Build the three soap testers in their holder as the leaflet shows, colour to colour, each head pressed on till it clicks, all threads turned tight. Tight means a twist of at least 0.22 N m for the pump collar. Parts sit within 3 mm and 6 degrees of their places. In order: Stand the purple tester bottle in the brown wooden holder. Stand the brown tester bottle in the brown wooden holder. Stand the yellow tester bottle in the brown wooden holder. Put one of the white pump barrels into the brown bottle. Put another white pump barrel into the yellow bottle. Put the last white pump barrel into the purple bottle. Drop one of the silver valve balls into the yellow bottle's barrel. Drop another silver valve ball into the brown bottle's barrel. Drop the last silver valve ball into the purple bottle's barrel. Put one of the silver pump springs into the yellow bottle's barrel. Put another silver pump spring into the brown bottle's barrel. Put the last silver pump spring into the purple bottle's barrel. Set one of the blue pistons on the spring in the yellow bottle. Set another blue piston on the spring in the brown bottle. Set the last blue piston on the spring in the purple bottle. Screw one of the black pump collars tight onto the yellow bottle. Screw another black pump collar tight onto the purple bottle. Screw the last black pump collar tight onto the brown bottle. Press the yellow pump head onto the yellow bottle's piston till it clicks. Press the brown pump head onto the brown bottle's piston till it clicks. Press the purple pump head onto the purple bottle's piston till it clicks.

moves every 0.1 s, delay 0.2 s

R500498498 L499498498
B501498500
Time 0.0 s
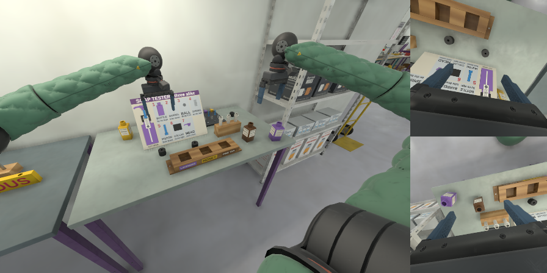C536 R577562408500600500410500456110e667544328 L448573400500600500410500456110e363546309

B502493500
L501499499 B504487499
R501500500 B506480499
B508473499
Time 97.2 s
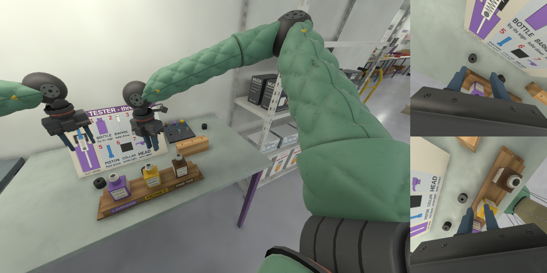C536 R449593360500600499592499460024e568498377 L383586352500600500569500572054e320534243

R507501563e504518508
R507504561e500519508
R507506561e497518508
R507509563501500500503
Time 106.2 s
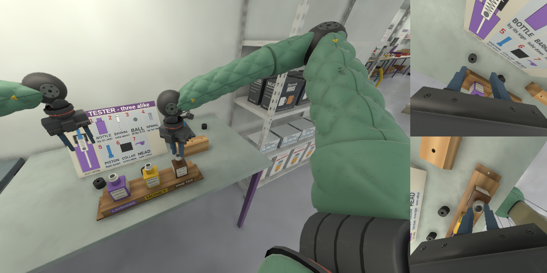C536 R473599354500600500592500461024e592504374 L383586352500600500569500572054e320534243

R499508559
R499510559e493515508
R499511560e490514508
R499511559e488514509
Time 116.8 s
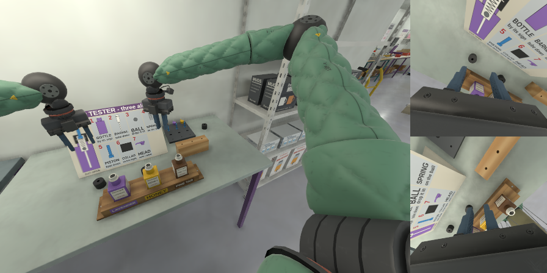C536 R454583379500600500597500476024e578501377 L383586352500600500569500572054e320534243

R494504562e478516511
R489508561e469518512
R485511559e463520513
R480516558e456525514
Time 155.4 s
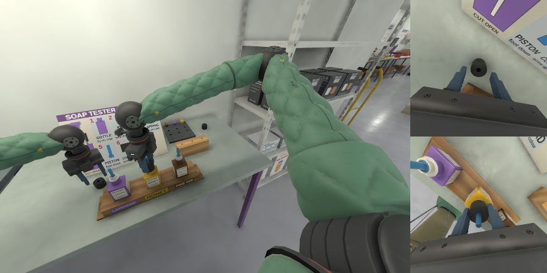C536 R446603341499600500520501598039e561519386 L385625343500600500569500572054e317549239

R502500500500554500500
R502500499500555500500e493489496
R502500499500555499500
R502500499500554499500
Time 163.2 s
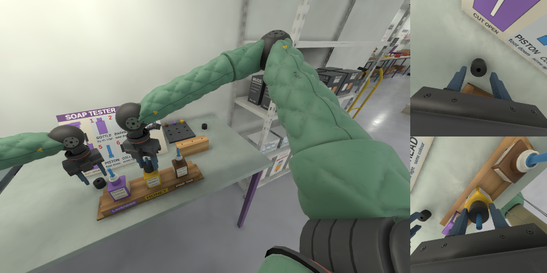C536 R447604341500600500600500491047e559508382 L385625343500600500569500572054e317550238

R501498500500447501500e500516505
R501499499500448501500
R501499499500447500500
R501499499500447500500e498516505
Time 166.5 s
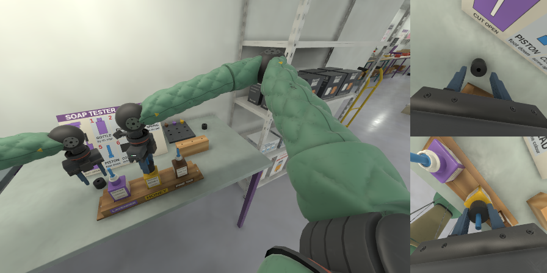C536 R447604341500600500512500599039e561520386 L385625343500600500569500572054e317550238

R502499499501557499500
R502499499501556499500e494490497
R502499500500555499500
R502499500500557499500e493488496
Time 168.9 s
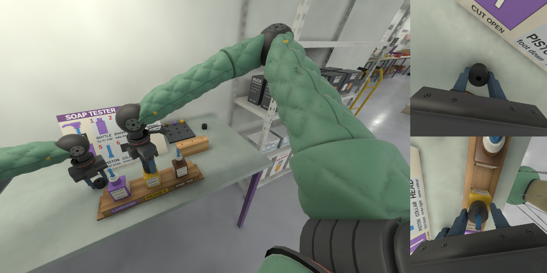C536 R447605341500600500577500436050e558504380 L385634343500600500569500572039e317554240

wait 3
R502487500 L502487500
R502474500 L503474499500498501500
R502458500500499500500 L508458497500493501500e501484502
R504452505500496500500 L516448493500488500500e503478504
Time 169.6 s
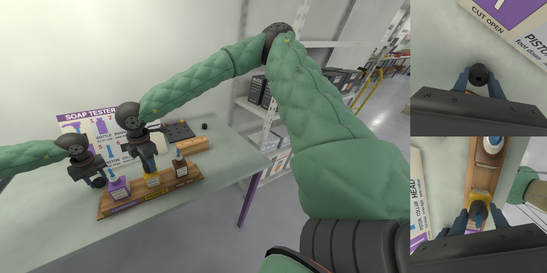C536 R447602341500600500577500436050e559504380 L385631343500600500569500573039e317553239

R512467524500486500500 L524445490500482500500e503478505
R520489545499474500500 L529444488500476500500e505478508
R525506556499469500500 L533449487499473500500e505478509
R526511558500468500500 L537451486499470500500e507476512
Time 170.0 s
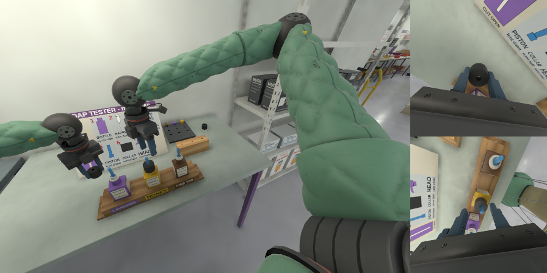C536 R450587348500600501585500448050e567499378 L392610340500600501552500586039e317544240

R525512556501467500500 L540453483500466500500e509472513
R525512554501467500500 L542457480500464500500
R524512553501468500500e522527504 L540467480500466499500
R524512555501467500500e520524503 L537477483500469499500
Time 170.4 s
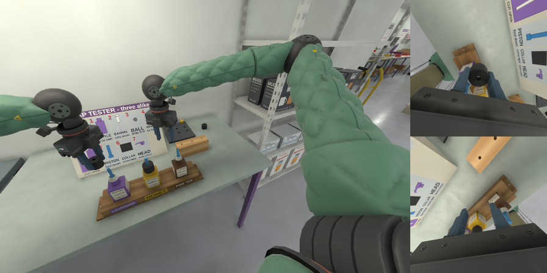C536 R459592372500600499600500492050e582511380 L407590333499600501508500600039e319533241

R524514554500467500500e515524503 L524495489499479500500
R523514555500468500503e513524503 L512507495499490500500
R523515556501468500500e510523503 L504509498
R523514554501468500500e507521503
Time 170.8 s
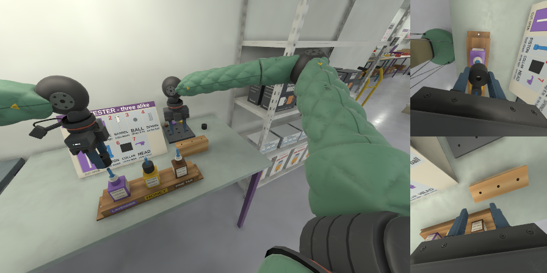C536 R469598395500600499592500539050e592521381 L419584328499600500471500596039e323524247

R523514552501468500500e505519503
R523514552501468501500e500518504
R523515553501467501500
R523517554501467500500
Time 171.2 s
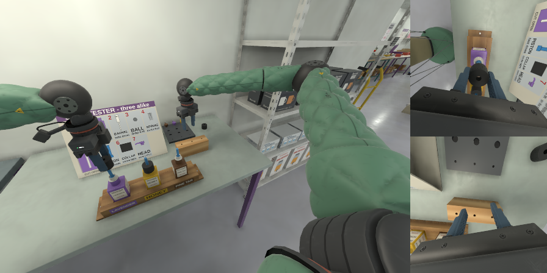C536 R478604415500600499569500572053e598529381 L420586328500600500470500595039e323525247

R522517553501468500500
R522517552501469500500 L499499499
R522517552501469500500e485517508
R521518550501470500500e481516509
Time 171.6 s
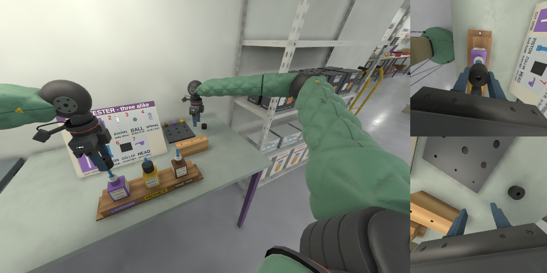C536 R487611439500600499529501596053e600536382 L420586328500600500470500595039e323525247

R518517544501473500500e481516508
R515517535501478500500e481517508
R509514523501485500500e482513507
R504511511501492500500e485512506
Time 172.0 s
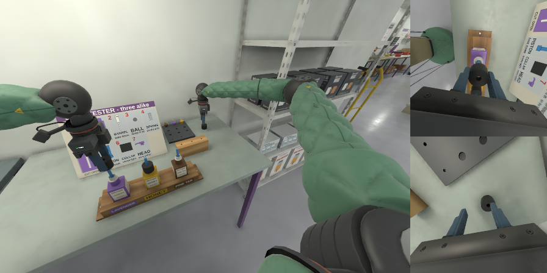C536 R498621462500600499482501598053e596542383 L420586328500600500470500596039e323525247

R500504503e487508505
R500501499
hold
hold
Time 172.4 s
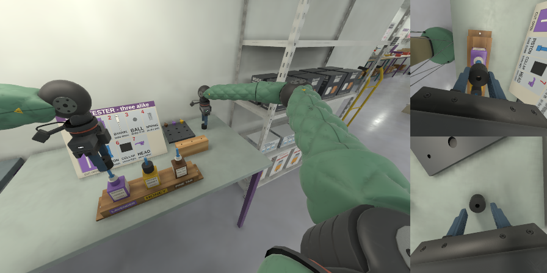C536 R500625467500600500472500596053e594546384 L420586327500600500470500596039e323525247

hold
hold
R498497498 L499499498
R497497498 L498499498
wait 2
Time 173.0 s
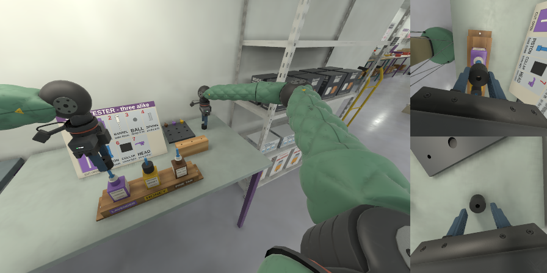C536 R499625467500600500472500596053e594545384 L420586327500600500470500596039e323525247

hold
hold
hold
L500499498
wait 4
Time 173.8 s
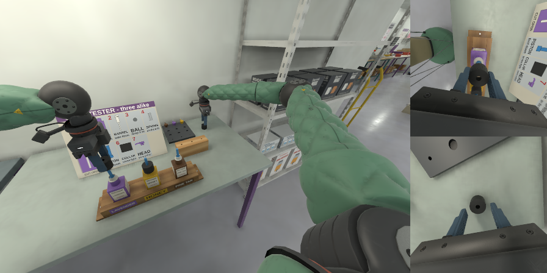C536 R499625467500600500472500596053e594545385 L419586327500600500470500596039e323525247

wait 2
L499504498501500499500
L499509498
L499514498
L500516499
L500516499
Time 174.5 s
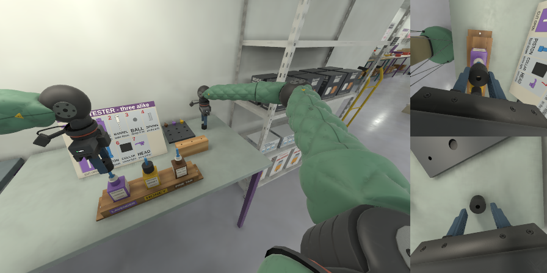C536 R499625467500600500472500596053e594545385 L419589327501600500470500595039e322527246

L500516499
L500516498
L500517498
L500516498
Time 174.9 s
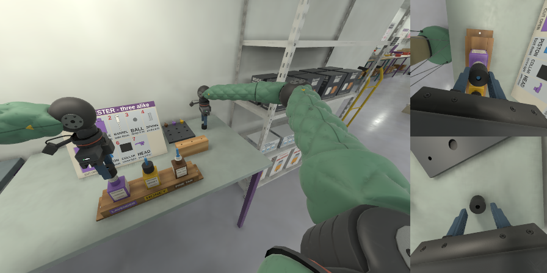C536 R499625467500600500472500596053e594545385 L419596327501600500470500596039e322530247

L500513498e501507505
L500508499
hold
hold
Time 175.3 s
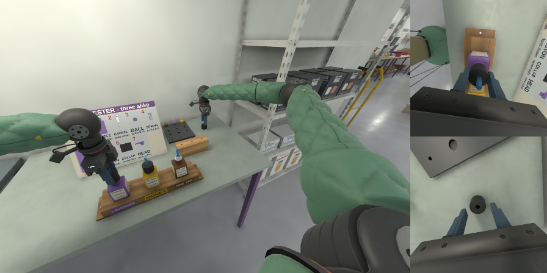C536 R499625467500600500472500596053e594545385 L419603327501600500470500596039e321533248

hold
L499501499500522500500
L499501499501545500500e499509502
L499501499501556500500
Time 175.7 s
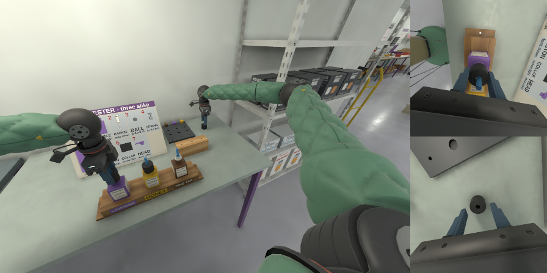C536 R499625467500600500472500596053e594545385 L419603327501600500470500596039e321533249

L499501499501556500500
L499501499501558500500e500508503
L499501499501557500500
L500501499501558500500
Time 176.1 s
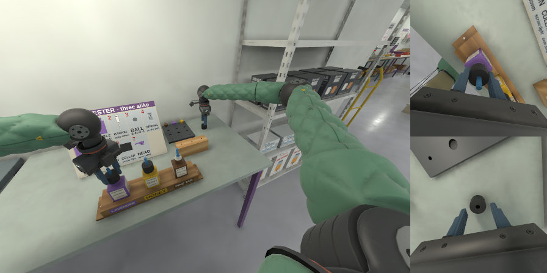C536 R499625467500600500472500596053e593545385 L419603327501600500549500587039e321536249

L500501499501556500500e499510503
L500501499501556500500
L500501499501557499500e499507501
L500501499501557499500
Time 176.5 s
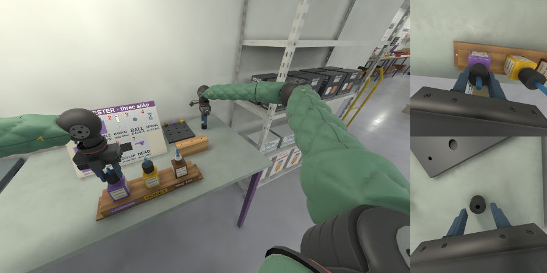C536 R499625467500600500472500596053e594545385 L419603327500600500597500523039e321538249

L500501499501558499500
L500501499501557499500e499511502
L500501499501556499500
L500501499501558499500e500509502
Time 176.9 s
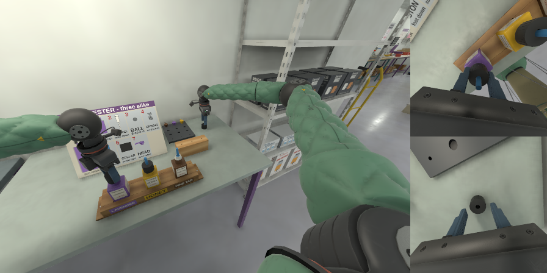C536 R499625467500600500472500596053e594545385 L419603327500600500584500445039e320540249

L500501499501557499500
L500501499501557500500e500508502
L500501499501557500500
L500501499501557500500e500507502
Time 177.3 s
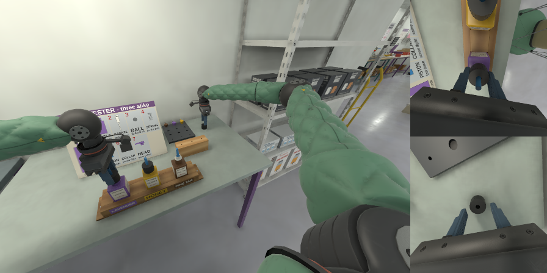C536 R499625467500600500472500596053e594545385 L419603327500600500526500404039e320542249

L500501499501556500500
L500501498501557500500
L500501498501558500500e500508502
L500501499501557499500
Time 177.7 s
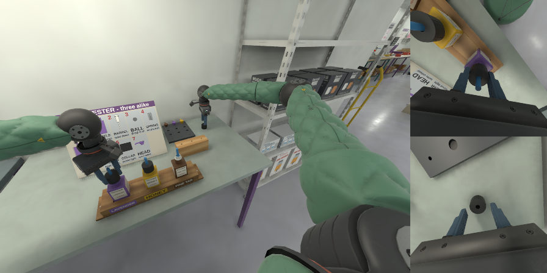C536 R499625467500600500472500596053e594545385 L419603327500600500439500421039e320544249

L500501499500557500500e500506503
L500501499501557500500
L500501498501556500500
L500501498501556500500e500509502
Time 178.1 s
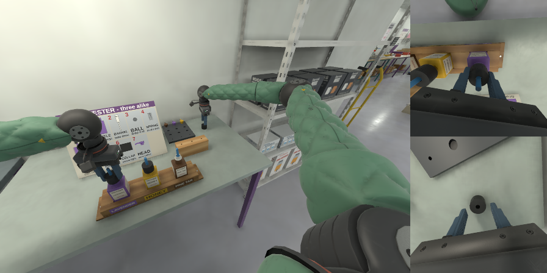C536 R499625467500600500472500596053e594545385 L419603327500600500400500491039e320546249

L500501498500554500500
L500501499500535500500
L500500499500513499500
hold
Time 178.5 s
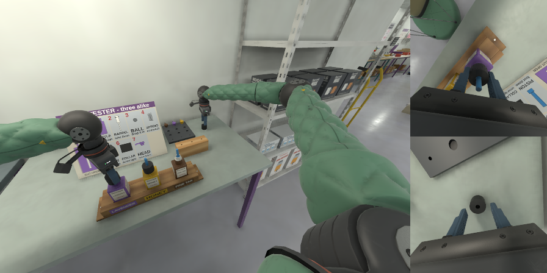C536 R499626467500600500472500596053e594545385 L419604327500600500422500562039e320548249

hold
L500500498500500500510
L500501499500500500508
hold
hold
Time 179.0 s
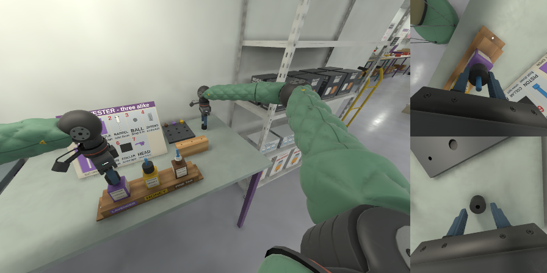C536 R499626467500600500472500596053e594546385 L419604327500600500425500566039e320549250

L500498498501497499500
L500498498501479499500e500497499
L500498498500458500500
L500498499499447500500
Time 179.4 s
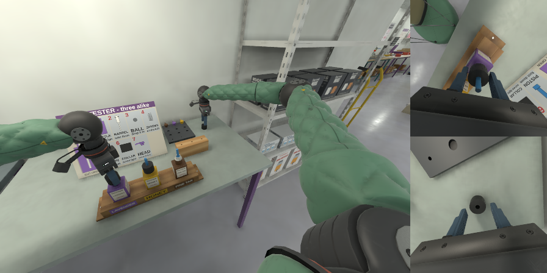C536 R499626467500600500472500596053e594545384 L419605327501600500424500565047e320549249

L500498499499446500500
L499499499500446500500e501500503
L499499499500445500500
L500499498500446499500e501496501
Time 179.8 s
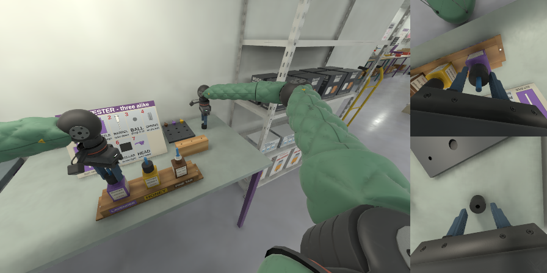C536 R499624467500600500472500596053e594545385 L419603327501600500401501512047e320547249

L500500498500447499500
L499498499500447500500
L500498499500445500500e501499503
L500499498500445500500
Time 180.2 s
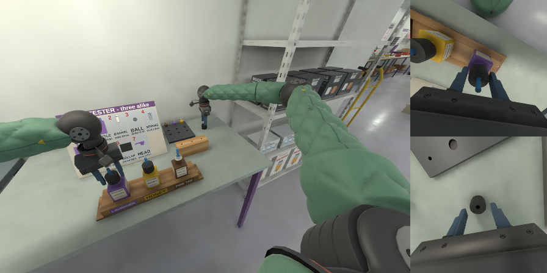C536 R499625467500600500472500596053e594545385 L419604327501600500428501430047e320545249

L500499498500447500500e501497502
L500499499500446499500
L500498499500445499500
L499499498499446499500e502498503
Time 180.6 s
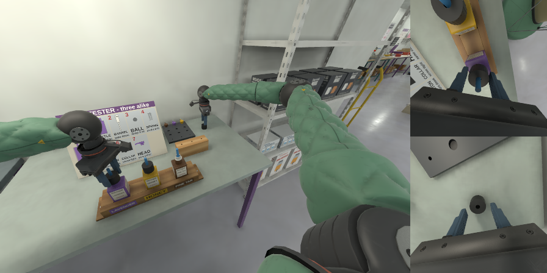C536 R499625467500600500472500596053e594545385 L419604327500600500499501400047e320543249

L499499498499447500500
L500499499500445500500
L500499499500448500500e501500503
L500498499500468500500
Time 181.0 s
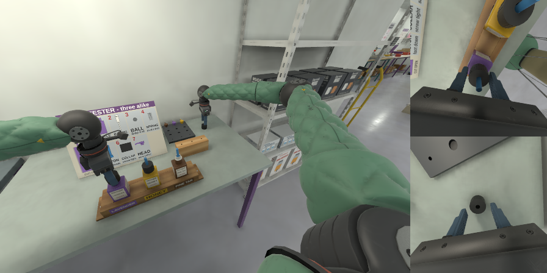C536 R499625467500600500472500596053e594545385 L419604327501600500570499429047e320541249

hold
L500499498
L499499498500500500500
L499499499500500500486
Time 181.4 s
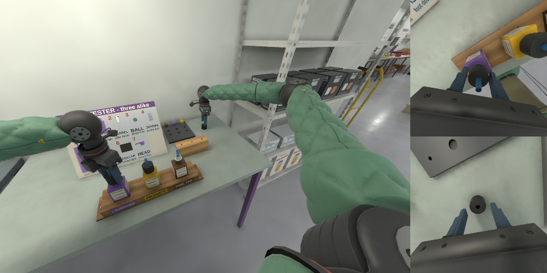C536 R499625467500600500472500596053e594545385 L419604327501600500596499471047e320541249

hold
hold
hold
L500499498500512500500
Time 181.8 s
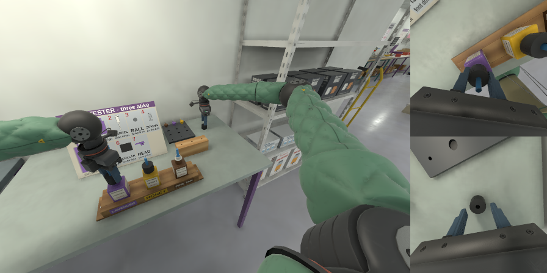C536 R499625467500600500472500596053e594545385 L419604327501600500596499471039e320541249

L500499498501533500492
L500499499501549500500e500506502
L500499499500554500500
L500499499501554500500e501505503
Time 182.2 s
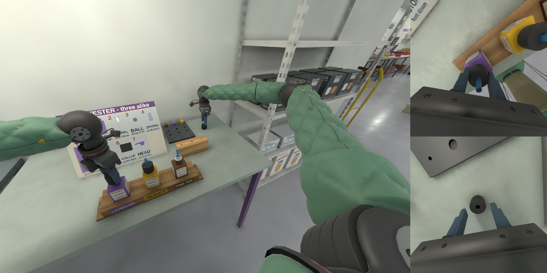C536 R499625467500600500472500596053e594545385 L419604327500600500587500451039e320542249

L500499499501553500500
L499499499501554500500
L499499499501554500500e500508502
L499499499501554500500
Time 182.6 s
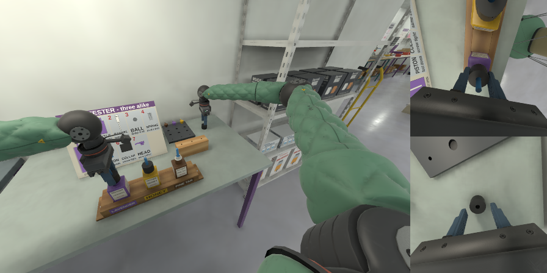C536 R499625467500600500472500596053e594545385 L419604327501600500535500407039e320542249

L500499499501555500500e501505503
L500499499501555500500
L500499499501555500500
L500499499501555500500e500508503
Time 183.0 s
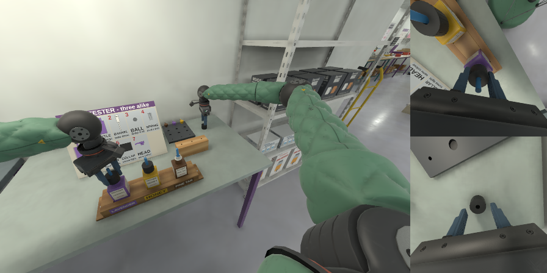C536 R499625467500600500472500596053e594545385 L419604327501600500449500414039e320544249

L500499499501554500500
L500499499501554500500e500505502
L500499499501555500500
L500499499501554499500e500507501
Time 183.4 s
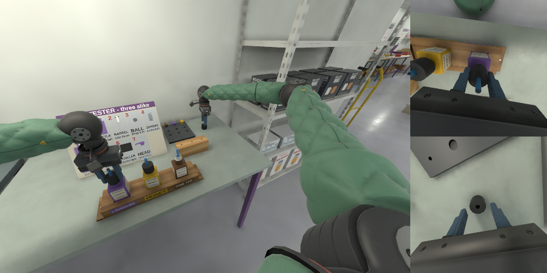C536 R499625467500600500472500596053e594545385 L419605327500600500403500475039e320547249

L500499499501555499500
L500499499501543499500
L501499499501522499500
hold
